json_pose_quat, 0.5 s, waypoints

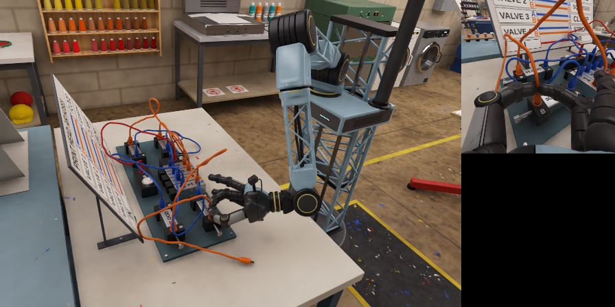R 756 305 92, 83 -51 -23, -53 -85 -1, 0, tips 0 -14 159, 30 109 168, 0 10 161, -30 109 168. Base. Camera 1107 930 746, -46 -71 -54, -87 49 8
{"arm": {"position": [0.756, 0.305, 0.092], "rotation": [0.168, 0.753, -0.218, 0.597], "gripper": 0.000, "thumb": [0.000, -0.014, 0.159], "index": [0.030, 0.109, 0.168], "middle": [0.000, 0.010, 0.161], "ring": [-0.030, 0.109, 0.168]}, "base": [0.000, 0.000, 0.000]}

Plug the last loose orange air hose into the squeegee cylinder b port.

{"arm": {"position": [0.755, 0.305, 0.077], "rotation": [0.168, 0.755, -0.217, 0.595], "thumb": [0.000, -0.005, 0.153], "index": [0.030, 0.111, 0.168], "middle": [0.000, -0.006, 0.151], "ring": [-0.030, 0.111, 0.167]}}
